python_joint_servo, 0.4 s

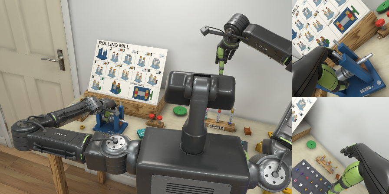R joints 140 29 -100 86 -78 87 -124, 480 -106 400, 0 0 -100, 100 0 0, 96, tips 15 -12 123, 21 106 124, 4 106 125, -13 107 122, -28 104 102. L joints 97 86 -104 117 51 -37 38, 499 378 86, 32 5 -95, -93 19 -31, 50, tips 15 -14 124, 24 -79 125, 6 -79 126, -10 -40 65, -21 -39 57. Torso joints 367. Base. Camera -523 53 821, 85 12 -51, 15 -99 2
right.servo_j([2.452, 0.503, -1.746, 1.505, -1.361, 1.527, -2.162])
right.gripper.move(0.096)
right.move_thumb(0.015, -0.012, 0.123)
right.move_index(0.021, 0.106, 0.124)
right.move_middle(0.004, 0.106, 0.125)
right.move_ring(-0.013, 0.107, 0.122)
right.move_little(-0.028, 0.104, 0.102)
left.servo_j([1.687, 1.507, -1.811, 2.046, 0.884, -0.639, 0.671])
left.gripper.move(0.050)
left.move_thumb(0.015, -0.014, 0.124)
left.move_index(0.024, -0.079, 0.125)
left.move_middle(0.006, -0.079, 0.126)
left.move_ring(-0.010, -0.040, 0.065)
left.move_little(-0.021, -0.039, 0.057)
torso.move(0.367)
base.move(0.000, 0.000, 0.000)

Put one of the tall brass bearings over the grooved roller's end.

right.servo_j([2.452, 0.503, -1.746, 1.504, -1.361, 1.526, -2.163])
left.servo_j([1.785, 1.513, -1.682, 2.044, 1.128, -0.798, 0.501])
left.move_ring(-0.010, -0.040, 0.066)
left.move_little(-0.021, -0.039, 0.060)
